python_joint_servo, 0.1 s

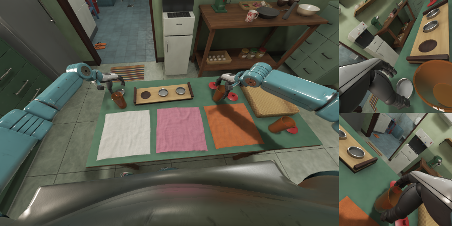R joints 55 62 -63 100 47 -51 40, 540 -339 862, 1 0 -100, 100 7 1, 77, tips 16 0 124, 21 92 125, 4 93 126. L joints 60 32 -50 57 69 -52 -25, 641 258 830, 1 0 -100, -82 57 -1, 75, tips 15 -2 125, 21 -91 126, 4 -92 125. Torso joints 307. Base. Camera 135 -7 1347, 51 -5 -86, -10 -100 0
right.servo_j([0.952, 1.085, -1.096, 1.742, 0.814, -0.887, 0.699])
right.gripper.move(0.077)
right.move_thumb(0.016, 0.000, 0.124)
right.move_index(0.021, 0.092, 0.125)
right.move_middle(0.004, 0.093, 0.126)
left.servo_j([1.042, 0.550, -0.870, 0.991, 1.212, -0.905, -0.444])
left.gripper.move(0.075)
left.move_thumb(0.015, -0.002, 0.125)
left.move_index(0.021, -0.091, 0.126)
left.move_middle(0.004, -0.092, 0.125)
torso.move(0.307)
base.move(0.000, 0.000, 0.000)

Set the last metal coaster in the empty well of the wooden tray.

right.gripper.move(0.078)
right.move_index(0.021, 0.093, 0.125)
left.servo_j([1.035, 0.525, -0.868, 0.937, 1.221, -0.887, -0.482])
